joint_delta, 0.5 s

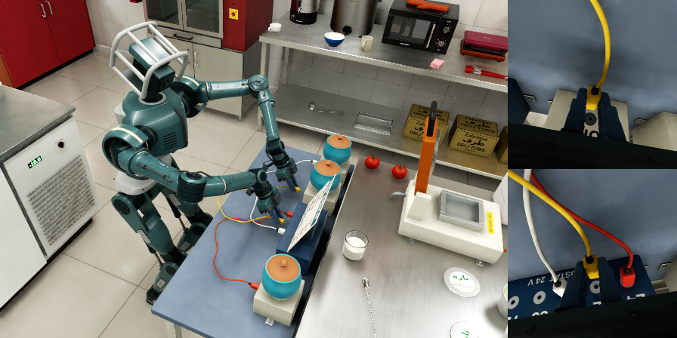R joints 92 16 -112 84 -117 62 -98, 588 -55 47, 49 -2 -87, 4 100 0, 16. L joints 100 29 -123 91 -114 48 -105, 593 150 46, 50 -2 -87, 3 100 -1, 16. Torso joints 392. Base. Camera 839 -1087 1183, -26 72 -64, 93 37 4

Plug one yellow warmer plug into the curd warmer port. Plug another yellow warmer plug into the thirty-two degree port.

R498498500493502495491484 L501501500500502501499484 B500500500
